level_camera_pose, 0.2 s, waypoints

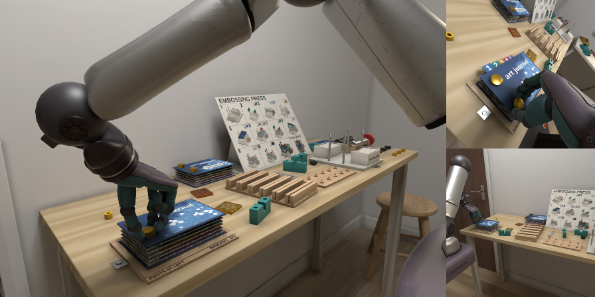R -137 233 448, -1 100 0, 51 0 86, 18, tips 14 30 124, 24 63 125, 6 63 125, -10 43 56, -22 42 51. Base. Camera 298, -1 21 98, 100 3 0
R466558362499600500551500586018t500500500i500500500m500500500r500500500l500500500 B500500500

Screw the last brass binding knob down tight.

R466558362501600500569500572003t502509498i499496499m500496498
